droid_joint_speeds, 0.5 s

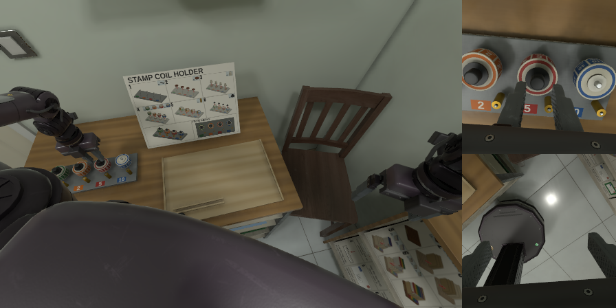R joints -35 128 37 131 -65 19 158, 372 -241 293, 0 0 -100, 0 -100 0, 110. L joints 76 96 -110 77 -56 8 -71, 274 645 87, 0 0 -100, 57 -82 0, 29. Torso joints 849. Base. Head 22 58. Camera 119 29 725, 49 20 -85, 38 -93 0

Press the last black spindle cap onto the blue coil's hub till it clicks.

[-0.01, 0.01, 0.00, -0.01, 0.00, 0.00, 0.00, 0.00, 0.18, 0.31, -0.03, 0.81, -0.13, -0.39, 0.39, 0.74, 0.001, 0.000, 0.000, 0.000, 0.00, 0.00]
